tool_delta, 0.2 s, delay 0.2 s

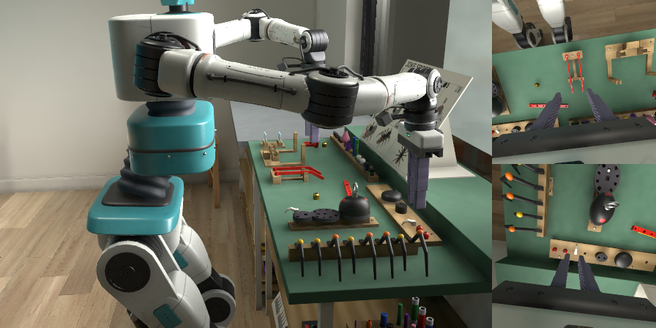R 368 422 1003, 4 100 0, -7 0 100, 22. L 180 359 1349, 0 100 0, -7 0 100, 64. Base. Camera 497, -1 31 95, 100 2 0

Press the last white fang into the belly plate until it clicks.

R490504515500498500500 L500500500500500500500 B500500500
